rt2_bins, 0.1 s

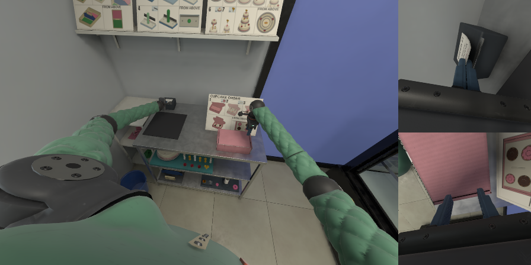R 897 80 146, 1 0 -100, 94 35 1, 47. L 936 868 106, 83 36 -42, -39 -17 -91, 0. Base. Head 30 46. Camera 138 49 841, 60 34 -72, 50 -87 0

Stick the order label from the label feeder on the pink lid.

0 128 128 128 128 128 128 146 129 128 139 128 128 128 255 128 128 128 128 128
